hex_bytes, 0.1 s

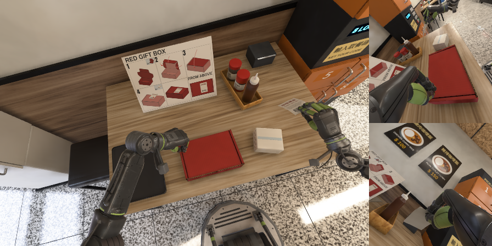R 398 620 323, -24 47 85, -27 -87 40, 0, tips 15 39 124, 20 49 125, 4 51 124, -13 47 122, -27 49 109. L -79 653 184, 5 100 -8, -83 0 -55, 0, tips 13 -42 123, 22 -50 125, 4 -51 125, -13 -51 122, -27 -53 110. Base. Camera 796, -10 90 42, 99 11 0

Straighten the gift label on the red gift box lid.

8A68007D5800800800FFF8008008008008008008008008008008008008008008008037FD7FE800800800FFF800800800800800800800800800800800800800800800800800800
